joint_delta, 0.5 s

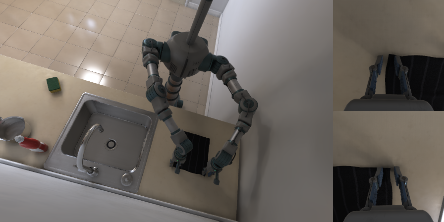R joints 101 -11 -119 37 -74 66 -129, 682 58 22, 31 -1 -95, -6 -100 -1, 30. L joints 106 30 -120 61 105 -60 24, 699 265 22, 29 -3 -96, -9 -100 0, 30. Torso joints 333. Base. Camera 841 -153 1076, -43 10 -90, -14 98 17

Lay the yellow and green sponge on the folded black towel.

R548530519541509530501500 L530511524491506451479500 B500500500
